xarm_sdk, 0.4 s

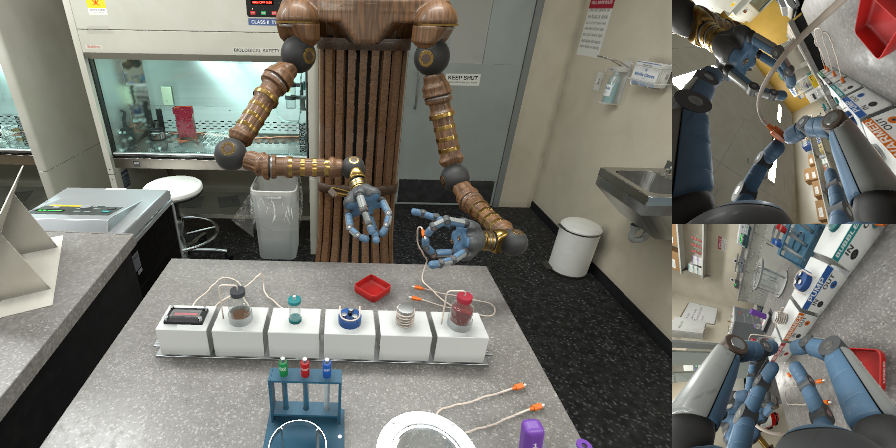R 606 29 223, 89 22 -41, -46 32 -83, 30, tips 0 -25 179, 25 0 179, 0 25 179, -25 0 179. L 624 176 230, 11 -99 11, -19 -13 -97, 7, tips 0 13 162, 116 0 177, 0 -13 162, -115 0 177. Base. Camera 1657 -65 812, -88 -2 -47, -3 100 2
right.set_servo_cartesian([606.0, 29.2, 222.6, -116.3, 22.7, -86.8])
right.set_gripper_position(130)
right.move_thumb(0.0, -24.9, 178.9)
right.move_index(24.7, -0.2, 178.8)
right.move_middle(0.2, 24.6, 179.0)
right.move_ring(-24.9, 0.2, 179.0)
left.set_servo_cartesian([623.9, 175.9, 229.7, -83.7, -11.8, -175.0])
left.set_gripper_position(29)
left.move_thumb(0.0, 13.4, 162.0)
left.move_index(116.0, 0.0, 176.6)
left.move_middle(0.0, -13.0, 161.9)
left.move_ring(-115.5, 0.0, 176.7)
base.move(0.0, 0.0, 0.0)

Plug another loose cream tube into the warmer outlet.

right.set_servo_cartesian([591.5, 79.1, 235.6, -114.1, 33.1, -74.4])
right.set_gripper_position(132)
right.move_thumb(0.0, -25.1, 179.2)
right.move_index(24.6, 0.0, 178.9)
right.move_middle(0.4, 25.0, 179.2)
right.move_ring(-25.4, -0.3, 179.3)
left.set_servo_cartesian([623.8, 175.6, 229.8, -83.7, -11.8, -175.0])
left.set_gripper_position(0)
left.move_thumb(0.0, 5.6, 156.0)
left.move_index(115.9, 0.0, 176.7)
left.move_middle(-0.1, -1.9, 153.0)
left.move_ring(-115.1, 0.0, 176.8)
